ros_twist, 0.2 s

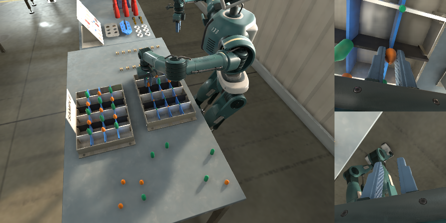R 268 -358 170, 0 0 -100, -38 -93 0, 24. L 476 96 70, 0 0 -100, 97 25 0, 17. Base. Camera 398 1015 898, -3 -65 -76, -100 4 0

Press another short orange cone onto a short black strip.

right_twist: {linear: {x: 0.000, y: 0.000, z: 0.000}, angular: {x: 0.00, y: 0.00, z: 0.00}}
right_gripper: {position: 0.024}
left_twist: {linear: {x: 0.004, y: 0.002, z: 0.005}, angular: {x: 0.00, y: 0.00, z: 0.00}}
left_gripper: {position: 0.000}
cmd_vel: {linear: {x: 0.000, y: 0.000}, angular: {z: 0.00}}
